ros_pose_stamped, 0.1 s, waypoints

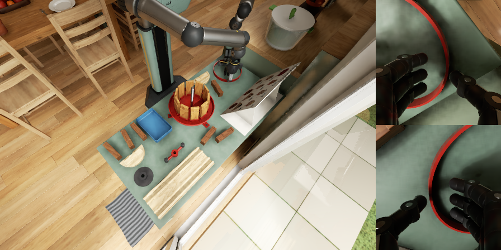R 505 115 32, -9 10 -99, -66 74 13, 30, tips 0 -25 145, 23 23 147, 0 23 147, -23 23 146. L 386 248 32, 10 -10 -99, -66 74 -14, 29, tips 0 24 145, 23 -23 146, 0 -23 146, -23 -23 146. Base. Camera 880 -661 912, -31 33 -89, 70 71 2
right_pose: {position: {x: 0.5047, y: 0.1148, z: 0.0320}, orientation: {x: 0.356, y: -0.932, z: -0.063, w: 0.022}}
right_gripper: {position: 0.0300}
right_thumb: {thumb_x: 0.0000, thumb_y: -0.0247, thumb_z: 0.1451}
right_index: {index_x: 0.0230, index_y: 0.0230, index_z: 0.1466}
right_middle: {middle_x: 0.0000, middle_y: 0.0230, middle_z: 0.1466}
right_ring: {ring_x: -0.0230, ring_y: 0.0231, ring_z: 0.1463}
left_pose: {position: {x: 0.3864, y: 0.2478, z: 0.0318}, orientation: {x: -0.354, y: 0.933, z: -0.066, w: 0.026}}
left_gripper: {position: 0.0292}
left_thumb: {thumb_x: 0.0000, thumb_y: 0.0244, thumb_z: 0.1449}
left_index: {index_x: 0.0230, index_y: -0.0228, index_z: 0.1464}
left_middle: {middle_x: 0.0000, middle_y: -0.0225, middle_z: 0.1462}
left_ring: {ring_x: -0.0230, ring_y: -0.0225, ring_z: 0.1462}
base: {forward: 0.0000, left: 0.0000, turn_left: 0.000}

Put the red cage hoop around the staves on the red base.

right_pose: {position: {x: 0.5022, y: 0.1180, z: 0.0214}, orientation: {x: 0.354, y: -0.933, z: -0.066, w: 0.025}}
right_thumb: {thumb_x: 0.0000, thumb_y: -0.0253, thumb_z: 0.1452}
right_index: {index_x: 0.0230, index_y: 0.0237, index_z: 0.1465}
right_middle: {middle_x: 0.0000, middle_y: 0.0234, middle_z: 0.1464}
right_ring: {ring_x: -0.0230, ring_y: 0.0237, ring_z: 0.1464}
left_pose: {position: {x: 0.3886, y: 0.2454, z: 0.0207}, orientation: {x: -0.353, y: 0.933, z: -0.063, w: 0.030}}
left_gripper: {position: 0.0294}
left_thumb: {thumb_x: 0.0000, thumb_y: 0.0242, thumb_z: 0.1449}
left_middle: {middle_x: 0.0000, middle_y: -0.0229, middle_z: 0.1462}
left_ring: {ring_x: -0.0230, ring_y: -0.0229, ring_z: 0.1462}
base: {forward: 0.0002, left: -0.0003, turn_left: 0.000}
